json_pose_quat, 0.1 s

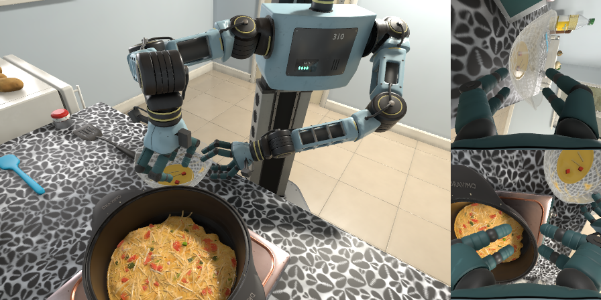R 455 -456 228, 1 -1 -100, -77 64 -1, 36, tips 19 -26 111, 19 26 111, -19 26 110, -19 -26 110. L 267 -350 74, -16 -90 -40, -7 -39 92, 57, tips 19 38 131, 19 -35 131, -19 -35 131, -19 37 131. Camera 881 -424 635, -76 15 -63, 15 99 4
{"right": {"position": [0.455, -0.456, 0.228], "rotation": [0.004, -0.427, 0.904, -0.007], "gripper": 0.036, "thumb": [0.019, -0.026, 0.111], "index": [0.019, 0.026, 0.111], "middle": [-0.019, 0.026, 0.110], "ring": [-0.019, -0.026, 0.110]}, "left": {"position": [0.267, -0.350, 0.074], "rotation": [0.545, 0.834, -0.074, -0.050], "gripper": 0.057, "thumb": [0.019, 0.038, 0.131], "index": [0.019, -0.035, 0.131], "middle": [-0.019, -0.035, 0.131], "ring": [-0.019, 0.037, 0.131]}}

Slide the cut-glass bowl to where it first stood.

{"right": {"position": [0.389, -0.458, 0.227], "rotation": [0.000, -0.355, 0.935, 0.002], "index": [0.019, 0.026, 0.110], "middle": [-0.019, 0.027, 0.110], "ring": [-0.019, -0.027, 0.110]}, "left": {"position": [0.270, -0.335, 0.083], "gripper": 0.060, "thumb": [0.019, 0.039, 0.131], "index": [0.019, -0.037, 0.130], "middle": [-0.019, -0.037, 0.130], "ring": [-0.019, 0.038, 0.131]}}
